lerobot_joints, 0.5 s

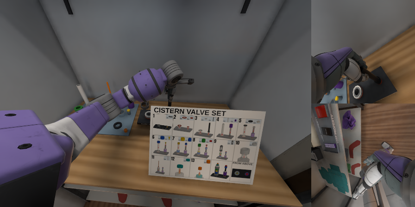R joints -22 30 -9 104 -101 43 -116, 140 -107 677, 11 99 -13, 17 -14 -97, 96, tips 15 -12 123, 21 106 124, 4 106 125, -13 107 122. L joints 83 39 -45 94 30 -97 61, 613 266 993, 0 1 -100, -86 -51 -1, 16, tips 15 -28 125, 24 -59 126, 7 -59 126, -10 -40 66. Torso joints 440. Base. Head 35 37. Camera 154 50 1337, 65 45 -61, 57 -82 0
{"right_j1.pos": -22.0, "right_j2.pos": 29.5, "right_j3.pos": -8.8, "right_j4.pos": 104.3, "right_j5.pos": -100.7, "right_j6.pos": 42.8, "right_j7.pos": -116.4, "right_grip.pos": 100, "right_thumb_x.pos": 15.0, "right_thumb_y.pos": -12.1, "right_thumb_z.pos": 123.1, "right_index_x.pos": 21.1, "right_index_y.pos": 105.7, "right_index_z.pos": 124.2, "right_middle_x.pos": 4.0, "right_middle_y.pos": 106.4, "right_middle_z.pos": 125.3, "right_ring_x.pos": -12.5, "right_ring_y.pos": 106.7, "right_ring_z.pos": 121.6, "left_j1.pos": 83.1, "left_j2.pos": 39.5, "left_j3.pos": -45.2, "left_j4.pos": 93.6, "left_j5.pos": 30.2, "left_j6.pos": -96.8, "left_j7.pos": 60.6, "left_grip.pos": 17, "left_thumb_x.pos": 15.2, "left_thumb_y.pos": -28.0, "left_thumb_z.pos": 124.5, "left_index_x.pos": 24.1, "left_index_y.pos": -59.3, "left_index_z.pos": 125.8, "left_middle_x.pos": 6.6, "left_middle_y.pos": -59.5, "left_middle_z.pos": 125.9, "left_ring_x.pos": -9.9, "left_ring_y.pos": -39.9, "left_ring_z.pos": 65.8, "t1.pos": 440.1, "forward.pos": 0.0, "left.pos": 0.0, "turn_left.pos": 0.0, "pan.pos": 34.9, "tilt.pos": 37.4}

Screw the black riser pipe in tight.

{"right_j1.pos": -21.9, "right_j2.pos": 29.5, "right_j3.pos": -8.8, "right_j4.pos": 104.2, "right_j5.pos": -100.6, "right_j6.pos": 42.9, "right_j7.pos": -116.4, "right_grip.pos": 100, "right_thumb_x.pos": 14.9, "right_thumb_y.pos": -12.0, "right_thumb_z.pos": 123.1, "right_index_x.pos": 21.1, "right_index_y.pos": 105.6, "right_index_z.pos": 124.3, "right_middle_x.pos": 3.9, "right_middle_y.pos": 106.3, "right_middle_z.pos": 125.3, "right_ring_x.pos": -12.6, "right_ring_y.pos": 106.7, "right_ring_z.pos": 121.6, "left_j1.pos": 80.6, "left_j2.pos": 47.1, "left_j3.pos": -41.0, "left_j4.pos": 91.2, "left_j5.pos": 53.9, "left_j6.pos": -76.0, "left_j7.pos": 19.1, "left_grip.pos": 0, "left_thumb_x.pos": 16.7, "left_thumb_y.pos": -52.2, "left_thumb_z.pos": 116.6, "left_index_x.pos": 21.8, "left_index_y.pos": -49.0, "left_index_z.pos": 121.1, "left_middle_x.pos": 5.6, "left_middle_y.pos": -49.3, "left_middle_z.pos": 120.1, "left_ring_x.pos": -9.9, "left_ring_y.pos": -40.3, "left_ring_z.pos": 61.1, "t1.pos": 440.0, "forward.pos": -0.2, "left.pos": -0.1, "turn_left.pos": 0.0, "pan.pos": 34.9, "tilt.pos": 37.4}
